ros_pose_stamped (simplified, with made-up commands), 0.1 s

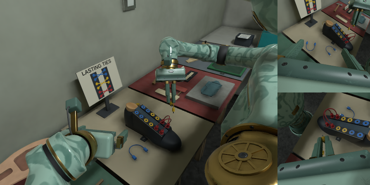R 408 -81 129, -40 48 -78, 76 65 1, 9. L 435 230 191, 43 -73 -54, -86 -51 0, 110. Base. Camera 127 432 549, 55 -63 -55, -77 -64 -3
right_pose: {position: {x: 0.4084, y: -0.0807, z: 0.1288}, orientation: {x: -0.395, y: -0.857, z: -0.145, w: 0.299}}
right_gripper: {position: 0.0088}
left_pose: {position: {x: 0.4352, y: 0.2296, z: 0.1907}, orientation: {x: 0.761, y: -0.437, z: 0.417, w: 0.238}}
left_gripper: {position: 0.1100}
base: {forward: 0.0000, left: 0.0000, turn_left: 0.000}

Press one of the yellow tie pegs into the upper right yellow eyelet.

right_pose: {position: {x: 0.4140, y: -0.0705, z: 0.1543}, orientation: {x: -0.519, y: -0.813, z: -0.144, w: 0.222}}
right_gripper: {position: 0.0005}
left_pose: {position: {x: 0.4355, y: 0.2298, z: 0.1903}, orientation: {x: 0.761, y: -0.437, z: 0.417, w: 0.238}}
base: {forward: 0.0002, left: 0.0001, turn_left: 0.000}
